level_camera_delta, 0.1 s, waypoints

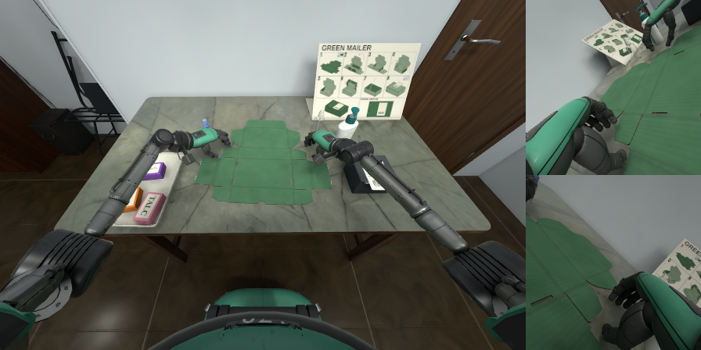R 187 499 504, -13 93 34, -32 -37 87, 38, tips 12 22 123, 21 75 125, 4 75 126, -12 76 122, -28 78 109. L -163 498 503, 27 93 26, -68 37 -63, 45, tips 14 -20 124, 21 -80 126, 4 -80 125, -12 -81 122, -28 -83 109. Base. Head 0 45. Camera 1282, 0 79 61, 100 0 0

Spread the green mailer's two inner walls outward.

R499508500500500500507t506493502i500500500r500500500l500500500 L499505500499500500512t502512501i500500500m500500500r500500500l500499500 B500499500 E501499
